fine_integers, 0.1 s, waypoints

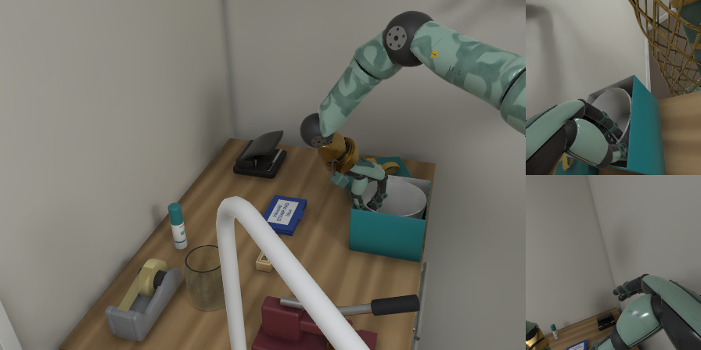R 389 -110 1246, -3 89 -46, 99 10 14, 81, tips 13 -10 103, 18 89 104, 3 90 105. L 386 216 913, 0 0 -100, 7 100 0, 6, tips 13 -31 103, 18 -49 104, 3 -50 104. Camera -242 699 1484, 77 -34 -53, -43 -90 -5
38902,-10983,124577,-14197,-17106,-10077,8060,1260,-1032,10331,1784,8896,10429,338,8961,10529,38638,21597,91286,1138,31389,20,605,1279,-3089,10349,1779,-4895,10436,321,-5014,10445

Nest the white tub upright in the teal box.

38919,-11021,124570,-14203,-17116,-10080,8060,1258,-1031,10331,1785,8895,10429,337,8961,10529,38694,21661,92802,1134,31396,17,703,1288,-2927,10340,1778,-5099,10436,322,-5219,10444
